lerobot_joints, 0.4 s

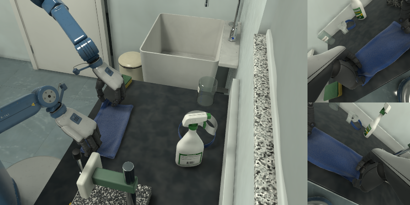R joints -38 18 -12 127 -25 -73 72, 322 -314 858, -4 5 -100, 69 -72 -7, 36, tips 22 38 176, 30 95 178, 5 96 178, -18 96 173, -39 99 155. L joints 48 19 -96 97 27 -57 47, 508 -120 863, -12 12 -99, -68 72 17, 36, tips 22 -38 177, 30 -95 178, 6 -95 178, -18 -95 173, -39 -98 155. Torso joints 652. Camera 184 -1111 1775, 37 64 -67, 86 -51 0
{"right_j1.pos": -38.0, "right_j2.pos": 18.5, "right_j3.pos": -11.7, "right_j4.pos": 127.1, "right_j5.pos": -24.6, "right_j6.pos": -73.4, "right_j7.pos": 72.4, "right_grip.pos": 26, "right_thumb_x.pos": 21.5, "right_thumb_y.pos": 38.0, "right_thumb_z.pos": 176.3, "right_index_x.pos": 29.8, "right_index_y.pos": 95.1, "right_index_z.pos": 178.2, "right_middle_x.pos": 5.2, "right_middle_y.pos": 95.6, "right_middle_z.pos": 177.9, "right_ring_x.pos": -18.2, "right_ring_y.pos": 96.4, "right_ring_z.pos": 173.0, "right_little_x.pos": -39.4, "right_little_y.pos": 98.8, "right_little_z.pos": 155.5, "left_j1.pos": 48.3, "left_j2.pos": 18.6, "left_j3.pos": -96.4, "left_j4.pos": 96.7, "left_j5.pos": 27.4, "left_j6.pos": -56.7, "left_j7.pos": 47.0, "left_grip.pos": 26, "left_thumb_x.pos": 21.6, "left_thumb_y.pos": -37.7, "left_thumb_z.pos": 176.9, "left_index_x.pos": 30.1, "left_index_y.pos": -94.6, "left_index_z.pos": 178.2, "left_middle_x.pos": 5.8, "left_middle_y.pos": -95.3, "left_middle_z.pos": 177.8, "left_ring_x.pos": -17.7, "left_ring_y.pos": -95.4, "left_ring_z.pos": 172.7, "left_little_x.pos": -39.2, "left_little_y.pos": -98.4, "left_little_z.pos": 154.9, "t1.pos": 651.8}

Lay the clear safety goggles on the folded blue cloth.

{"right_j1.pos": -39.2, "right_j2.pos": 17.7, "right_j3.pos": -12.3, "right_j4.pos": 128.9, "right_j5.pos": -21.8, "right_j6.pos": -75.5, "right_j7.pos": 71.2, "right_grip.pos": 27, "right_thumb_x.pos": 21.5, "right_thumb_y.pos": 37.1, "right_thumb_z.pos": 176.8, "right_index_x.pos": 29.8, "right_index_y.pos": 95.0, "right_index_z.pos": 178.2, "right_middle_x.pos": 5.3, "right_middle_y.pos": 95.7, "right_middle_z.pos": 177.9, "right_ring_x.pos": -18.2, "right_ring_y.pos": 96.4, "right_ring_z.pos": 172.9, "right_little_x.pos": -39.4, "right_little_y.pos": 99.0, "right_little_z.pos": 155.5, "left_j1.pos": 46.8, "left_j2.pos": 23.5, "left_j3.pos": -97.8, "left_j4.pos": 103.5, "left_j5.pos": 23.9, "left_j6.pos": -58.4, "left_j7.pos": 49.4, "left_grip.pos": 26, "left_thumb_x.pos": 21.5, "left_thumb_y.pos": -38.0, "left_thumb_z.pos": 176.8, "left_index_x.pos": 30.1, "left_index_y.pos": -94.7, "left_index_z.pos": 178.1, "left_middle_x.pos": 5.9, "left_middle_y.pos": -95.4, "left_middle_z.pos": 177.8, "left_ring_x.pos": -17.7, "left_ring_y.pos": -95.6, "left_ring_z.pos": 172.8, "left_little_x.pos": -39.1, "left_little_y.pos": -98.5, "left_little_z.pos": 154.9, "t1.pos": 652.5}
